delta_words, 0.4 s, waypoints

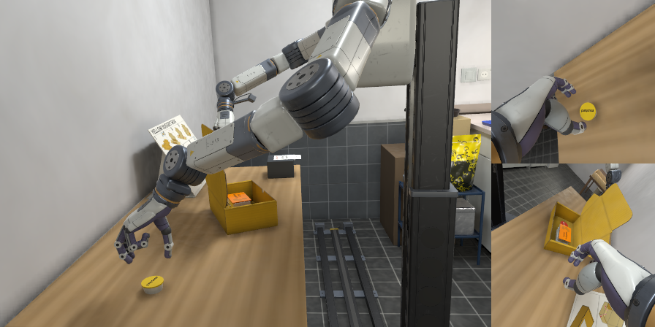R -76 298 1455, 0 100 0, -6 0 -100, 34, tips 15 23 124, 24 72 125, 6 71 125, -10 40 66, -21 39 59. L -239 388 806, 0 100 0, 100 0 3, 66, tips 15 -6 124, 24 -87 125, 6 -88 126, -10 -41 66, -21 -39 60. Base. Camera 1275, -2 24 97, 100 7 0

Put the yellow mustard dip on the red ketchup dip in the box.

R right 0 open 1t500500500i500500500m500500500r500500500l500500500 L left 1 down 69 tipaway 0 open 1t500500500i500499500m500499500r500500500l501500499 B500500500
